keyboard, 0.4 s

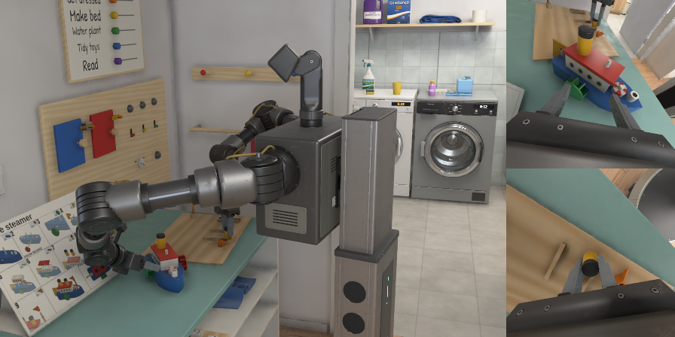R -109 753 1923, 0 100 0, 54 0 -84, 27. L -342 723 1578, 51 53 67, 80 0 -60, 72. Base. Camera 792, -1 26 97, 100 2 0

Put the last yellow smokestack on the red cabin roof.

R> a4 r39 s6 q6 x26
